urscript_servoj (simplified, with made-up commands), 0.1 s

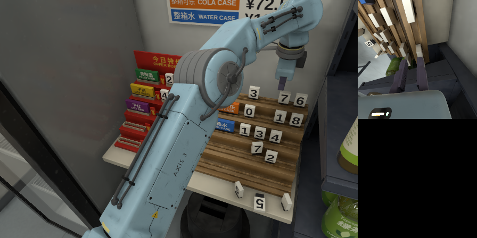R joints 6 56 -26 43 -9 101 34, 716 -178 248, 1 0 -100, 100 0 1, 20. Torso joints 575. Base. Camera 78 -176 678, 63 36 -69, 41 -91 -11
servoj([0.1129, 0.9723, -0.4623, 0.7562, -0.1587, 1.7609, 0.5964])
rq_move(184)
set_torso([0.575])
set_base([0.000, 0.000, 0.0000])

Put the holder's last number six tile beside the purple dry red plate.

servoj([0.1995, 1.0571, -0.4591, 0.5635, -0.1994, 1.8765, 0.5297])
